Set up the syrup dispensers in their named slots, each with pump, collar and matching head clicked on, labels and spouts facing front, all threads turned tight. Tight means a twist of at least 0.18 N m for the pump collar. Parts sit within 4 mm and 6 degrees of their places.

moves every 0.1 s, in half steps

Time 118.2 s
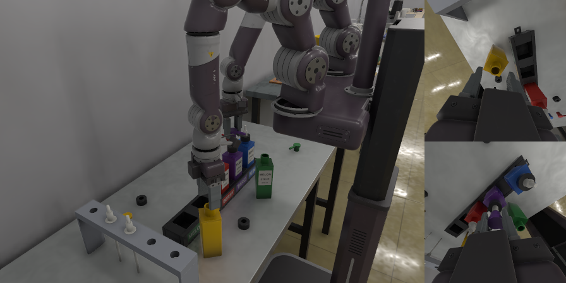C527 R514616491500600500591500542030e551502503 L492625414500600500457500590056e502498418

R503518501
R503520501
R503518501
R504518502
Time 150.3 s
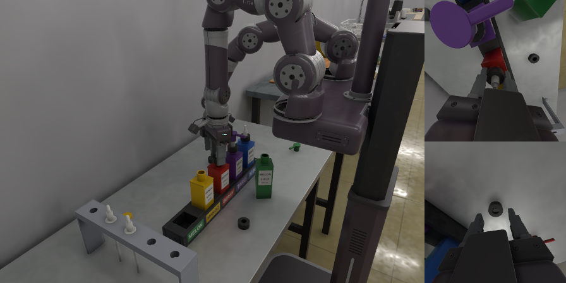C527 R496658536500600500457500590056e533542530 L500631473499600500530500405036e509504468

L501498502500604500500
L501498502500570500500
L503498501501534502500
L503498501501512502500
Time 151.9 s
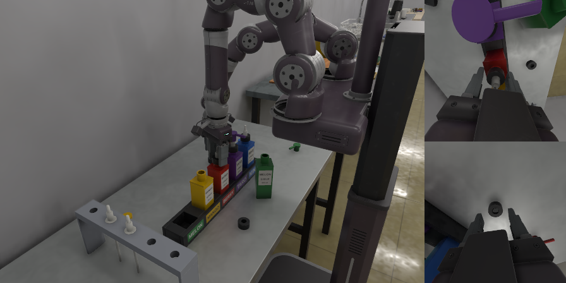C527 R495658536500600500457500590056e533542530 L500631473499600501564501423049e510504468

L504498499500390500500
L504498499500390500500
L503498501500390500500
L502498499503390501500
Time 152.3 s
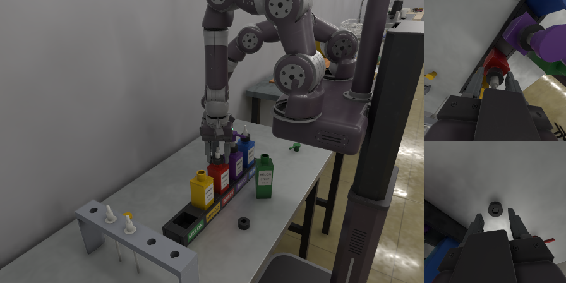C527 R495658536500600500457500590056e533542530 L500631473499600500600501495049e510504468

L502500499501390502500
L503500501500390500500
L504498499502390499500
L503498501502390499500
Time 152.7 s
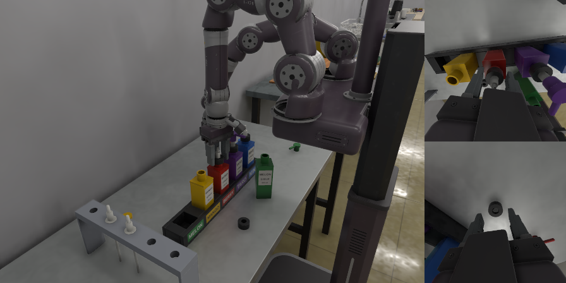C527 R496658536500600500457500590056e533542530 L500631473499600501572500569049e510504468

L503498501500390500500
L503500501500390500500
L504500499501390502500
L503498498501390502500
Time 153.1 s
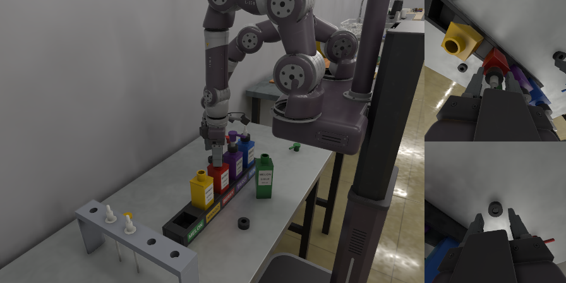C527 R495658536500600500457500590056e533542530 L500631473499600500509500600049e510504467

L503498498502390499500e497500499
L504498499502392499500e481498511
L503500501500394500500
L501500502500394500500
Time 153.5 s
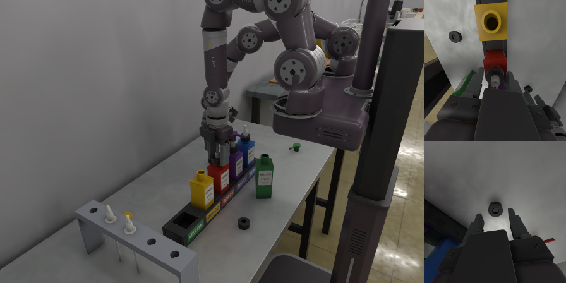C527 R495658536500600500457500590056e533542530 L500631473499600500427500569049e508504468

L503498501501398502500
L503496501501432502500
L504498499500472500500
hold
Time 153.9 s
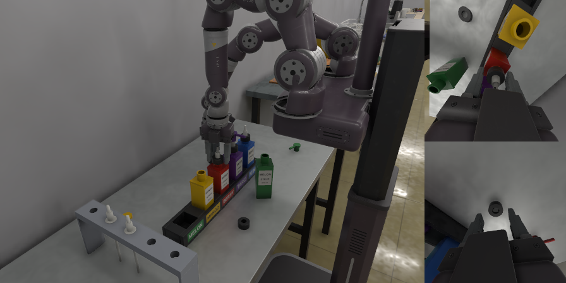C527 R496658536500600500457500590056e533542530 L500631473499600500406499533049e509504468

L501498502500502500460
L503498501500502500460
L504498499500502500460
L503498498500500500490
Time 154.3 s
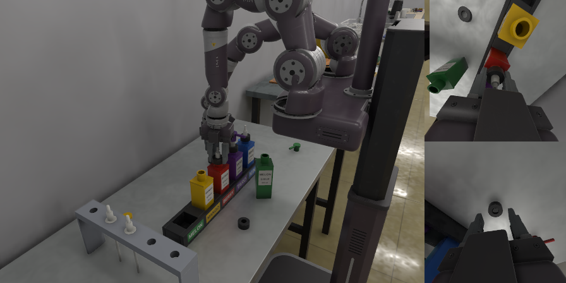C527 R495658536500600500457500590056e533542530 L500631473499600500406499534037e509504468

L502498499500506500490
L503500501500540500490
L503500501500580500500
L502500499500602500500
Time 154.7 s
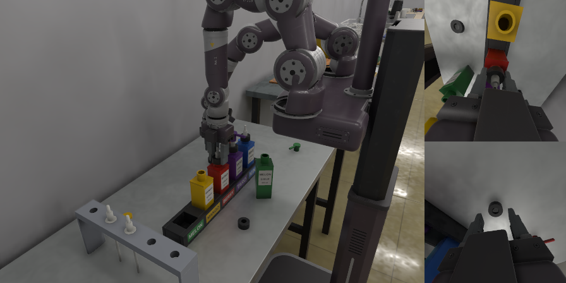C527 R496658536500600500457500590056e533542530 L500631473499600501426499567037e509504468

L502500499500608500500
L502500499500608500500
L502500499501608502500
L500500500500608500500
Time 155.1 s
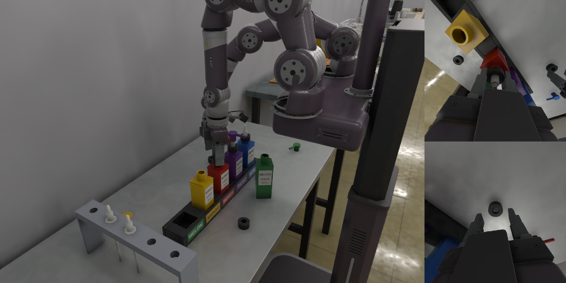C527 R496658536500600500457500590056e533542530 L500631473499600501487499599037e508504468

L501498502498608501500
L501500502499608503500
L501500502501606502500
L501500502500606500500
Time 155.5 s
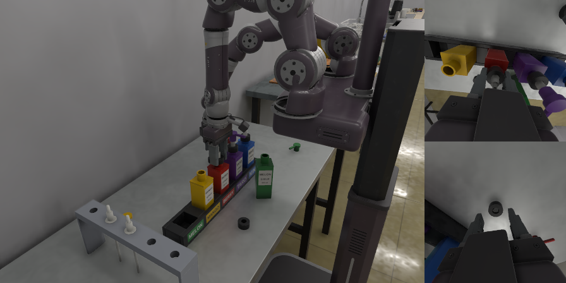C527 R496658536500600500457500590056e533542530 L501631473499600500569500573037e510504468

L499500503500606500500e498502501
L502500503501608502500e500502500
L502500503501606502500
L502500503502608499500
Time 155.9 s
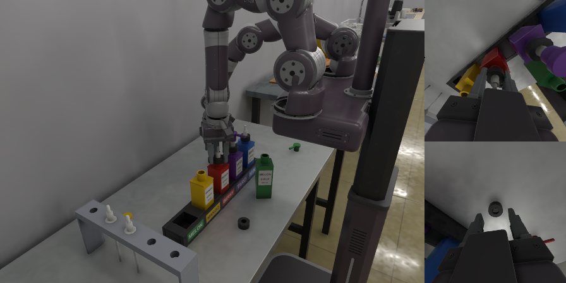C527 R495658536500600500457500590056e533542530 L500631473499600500600501502037e510504468

L502500503502608499500e497502502
L502500503500606500500
L504500502501606502500e503502498
L503500501503606501500e455498526
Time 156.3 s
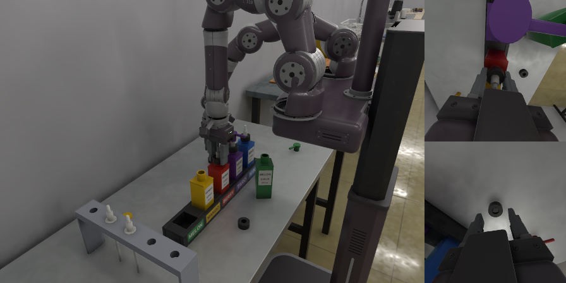C527 R495658536500600500457500590056e533542530 L500631473499600500578500438037e509504468

L503500501502602499500e501502497
L503502501501580502500e461500524
L506502498501544502500
hold
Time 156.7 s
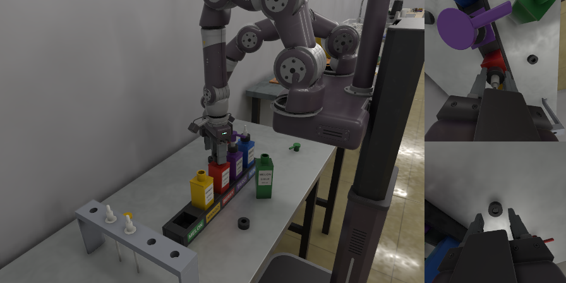C527 R495658536500600500457500590056e533542530 L501631474500600501538500407037e507503469

hold
L500500500499506503500
hold
hold
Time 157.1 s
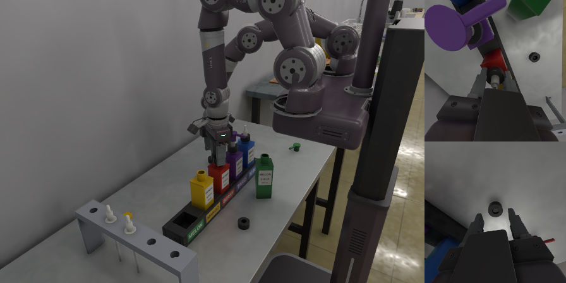C527 R495658536500600500457500590056e533542530 L500631473499600500535501406037e506504470

R503480501 L503498501500502500519
R503458501 L503494501
R501434502 L504480499
R502422499 L504460499
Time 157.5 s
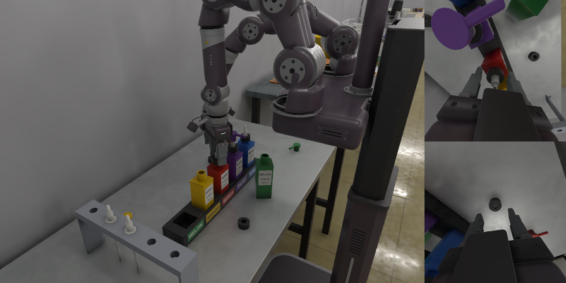C527 R495648536500600500457500590056e534535530 L500629473499600500534501406056e506502470

R503428498 L504436499
R504444499 L504422499
R503464501 L503430501
R501478502 L503444501
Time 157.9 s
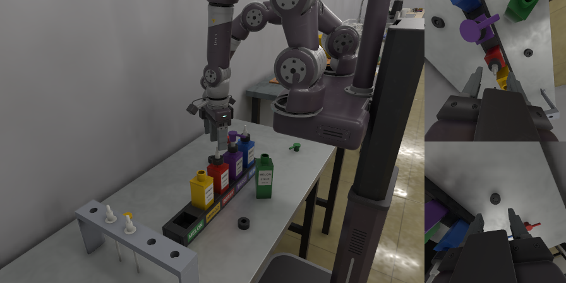C527 R496638536500600500457500590056e536525530 L500614473499600501534501406056e515490465

R500490500 L501464502
L500478500
R502498499 L502490499
hold
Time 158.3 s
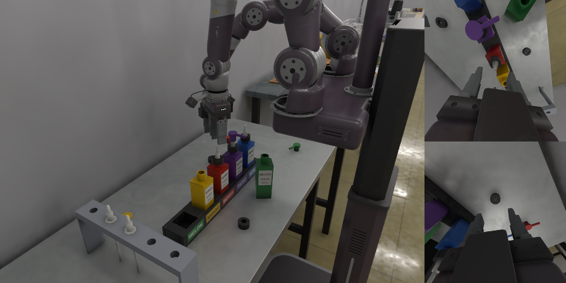C527 R495637536500600500457500590056e536524530 L500610473499600501534501406056e518485462

R503498501
L503498501
B500501500
B497508500
B492520500
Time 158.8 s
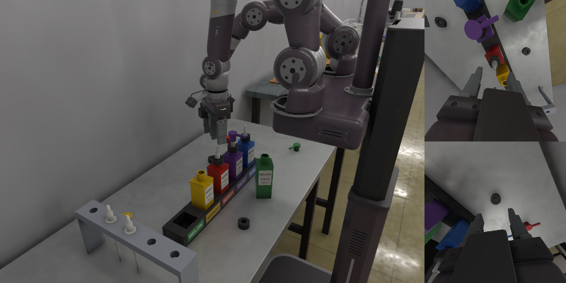C527 R495637535500600500457500590056e536524529 L500610472499600500534500406056e518485461

B487534500
B483546500
B480554500
B479555500
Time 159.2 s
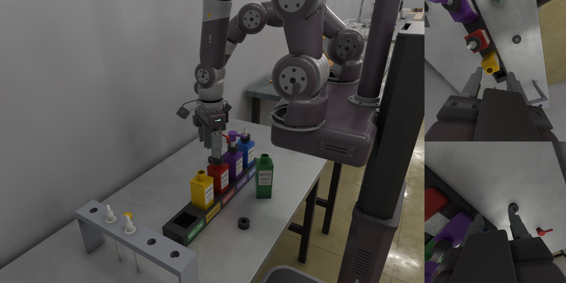C527 R490637513500600500457500590056e531524510 L495610450499600501534501406056e513485442

B480552500
B483545499
B487534499
B492520500
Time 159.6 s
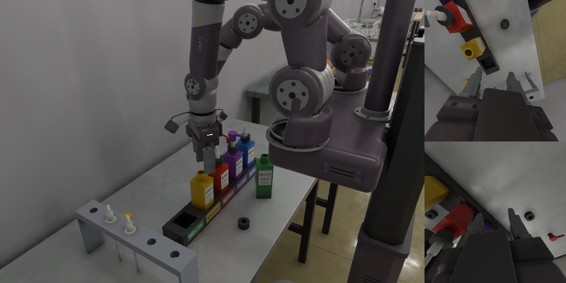C527 R485637495500600500457500590056e526524491 L490610432500600501534501406056e509485423

hold
hold
hold
hold
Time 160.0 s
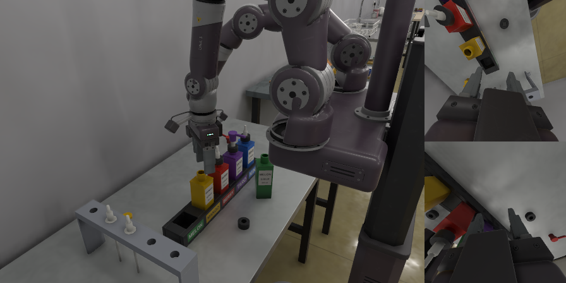C527 R486637495500600500457500590056e526524489 L490610433499600500534500406056e508485421

hold
hold
hold
hold
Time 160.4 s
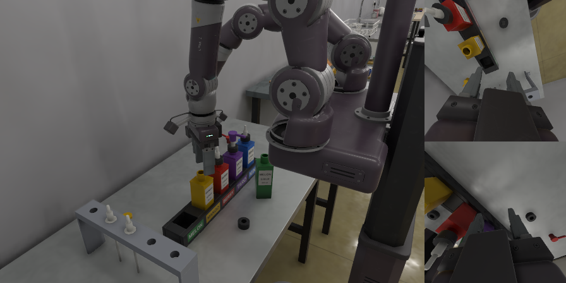C527 R485637494500600500457500590056e526524488 L490610432499600501534501406056e508485421

hold
R503476501500498500500 L496496481500482500500
R503452498500496500500 L489494459500464500500
R507426495500494500500 L486494444500446500500
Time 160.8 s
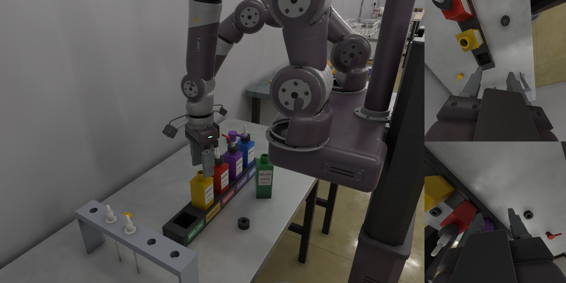C527 R486631494500600500455500589056e527520488 L488610427500600501550501413056e507485418

R514412495500492500500 L485494440500434500500
R524410493500490500500 L484494441498428501500
R538418491500490500500 L484494445498426501500
R547432487500490500500 L485494450498426501500
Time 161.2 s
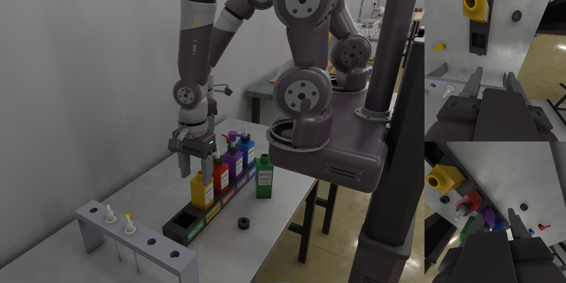C527 R491613493499600500449499586056e535504486 L484609414499600501586501449056e505484410

R556444483499490498500 L486492451498426501500
R570456478499488498500 L486492451498426501500
R584466474499488498500 L487494453498426501500
R596478470502486499500 L487494453498426501500
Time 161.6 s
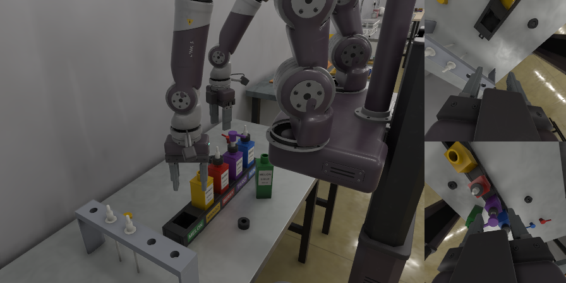C527 R504605488499600500443499582056e546493484 L481608406499600501600501494056e504484403

R604490467501484497500 L486494451500426500500
R607500468499484498500 L486494451500428500500
R605510466499486498500 L485494450498426501500
R596522470499488498500 L484494445497426499500
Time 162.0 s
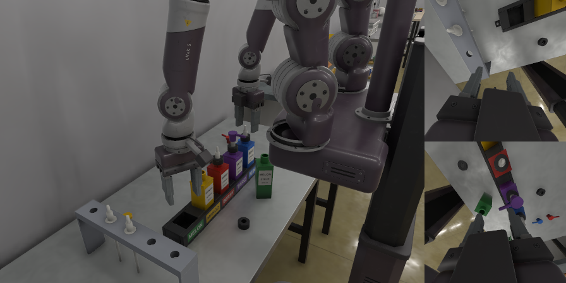C527 R528606481499600500434499575056e557486480 L478607394499600500585501552056e503484397

R582532475499490498500 L483494444497428499500
R562544481499492498500 L481494445498436501500
R546554485500492500500 L484494448498444501500
R529558492500494500500 L488496462500462500500
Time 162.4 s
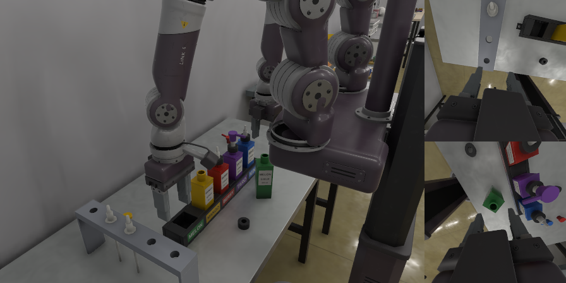C527 R539616477499600500429499570056e556490477 L474606382499600500555501583056e502484390

R517554496e479548498 L494496477500478500500e496502488
R507540500500498500500 L498496489e499500496
R504524502
R503510501
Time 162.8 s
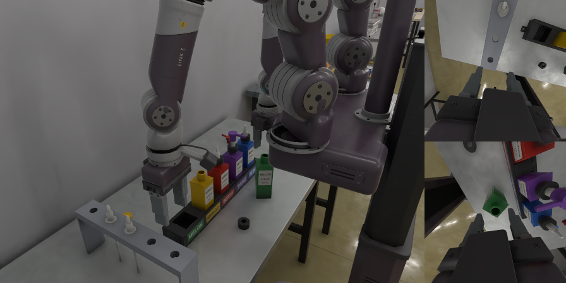C527 R541624477499600500428500570056e552498477 L473605380499600500550500587056e502484388

hold
hold
hold
R501512502
R501526502
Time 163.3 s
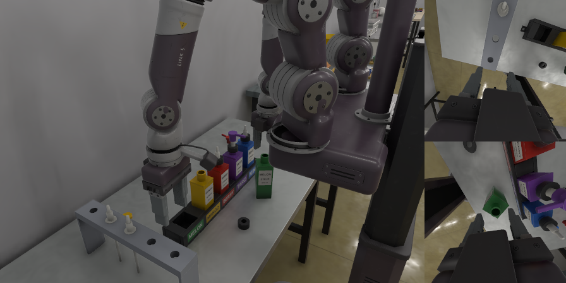C527 R540625477499600500428499570056e551499477 L473606380499600500550501587056e502484388

R501536502
R501536502500500500500
R501528502
R503518501
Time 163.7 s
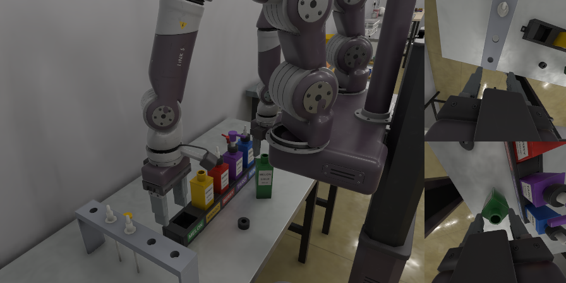C527 R540632477500600500428500570056e547506477 L473606380499600500550501587056e502484388

R504510499
R503506501
R501502502
hold
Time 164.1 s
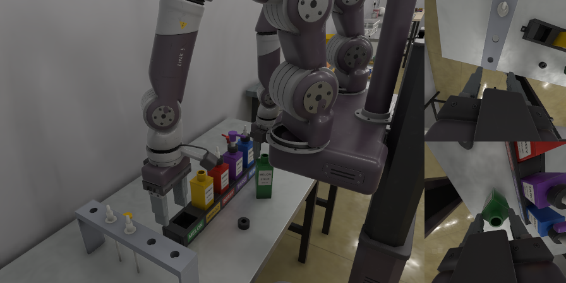C527 R540634477499600500428500570056e546507477 L473606380499600500550501587056e502484388

hold
R503498501500500500460
R503498501500500500460
R503500501500500500460
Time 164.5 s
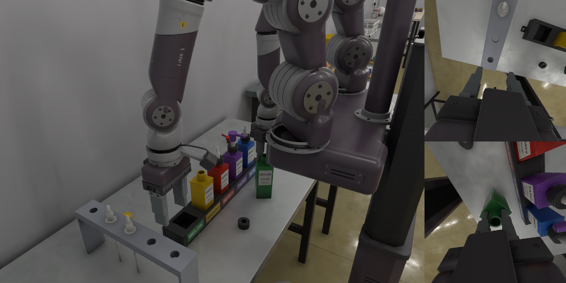C527 R540634477500600500428500570027e546507477 L473606380499600500550501587056e502484388

R503500501500500500472
hold
hold
hold
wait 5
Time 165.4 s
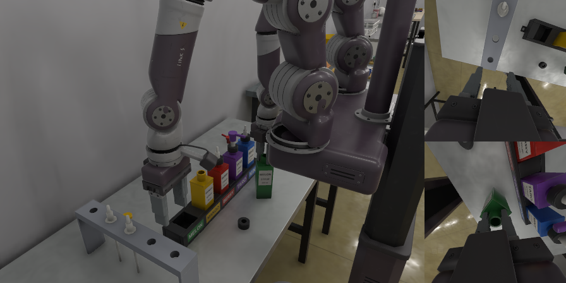C527 R540634477500600500428500570027e546507477 L473606380499600500550501587056e502484388

R501502502
hold
hold
R503502501
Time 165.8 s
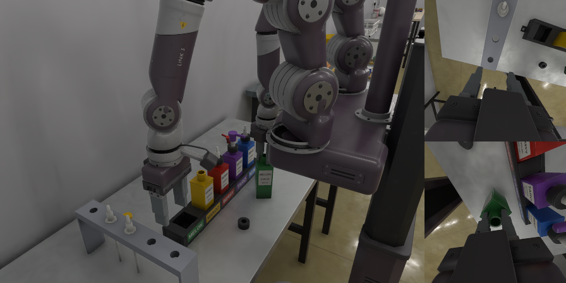C527 R540634477500600500428500570027e546507477 L473606380499600500550501587056e502484388

R503498501
R503480501
R503454501500496500500e512456499 Le501500502
R501422502500490500500 L503498501
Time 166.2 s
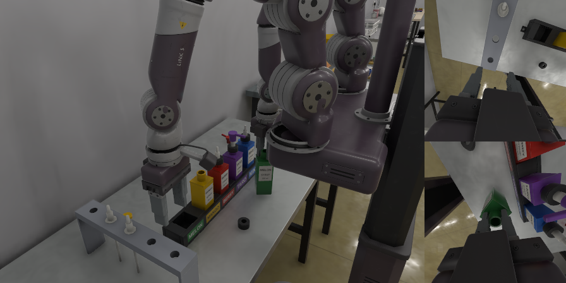C527 R540627477500600500427500568027e547503477 L473606380499600500550501587056e502484388

R501400502500486500500
R500390500500484500500
R498392497500482500500
R490398492500480500500
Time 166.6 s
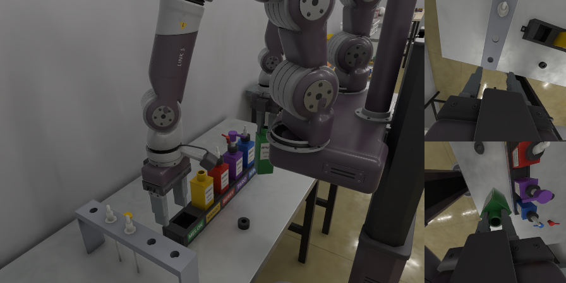C527 R540605476499600500419499559027e562485477 L473606380499600500550501587056e502484388

R482406488500480500500
R468416478499480498500
R454426469499478498500
R442442462500478500500
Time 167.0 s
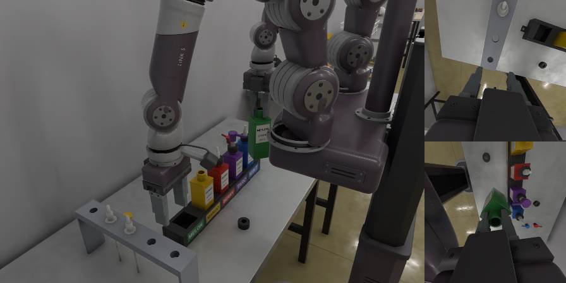C527 R534590472500600500412500548027e573476475 L473606380499600500550501587056e502484388

R432456457500478500500
R422470450500476500500
R413482444498474501500
R409490439499472503500
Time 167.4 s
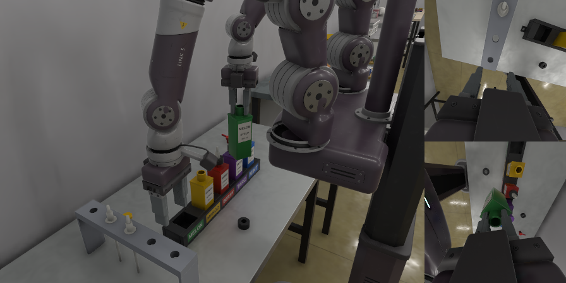C527 R515583460501600501404501529027e565477471 L473606380499600500550501587056e502484388

R409494439499472503500
R409494439498472501500
R408496440497472502500
R413502444498474504500
